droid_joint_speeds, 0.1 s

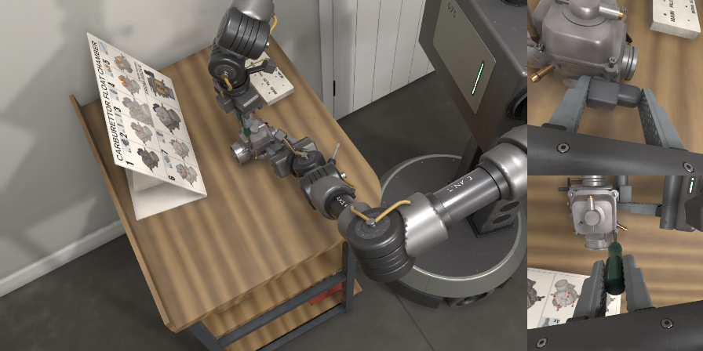R joints 115 3 -117 73 -73 32 133, 595 -87 991, 0 0 -100, -43 90 0, 18. L joints 85 17 -118 100 -6 -10 -94, 523 -86 834, 20 -79 -58, -97 -24 0, 50. Torso joints 672. Base. Camera 623 654 1989, -3 -50 -86, -96 26 -12

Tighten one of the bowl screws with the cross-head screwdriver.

[0.13, -0.06, -0.32, 0.06, 0.34, 0.19, -1.97, 0.99, 0.00, 0.00, 0.00, 0.00, 0.00, 0.00, 0.00, 0.63, 0.000, 0.000, 0.000, 0.00]
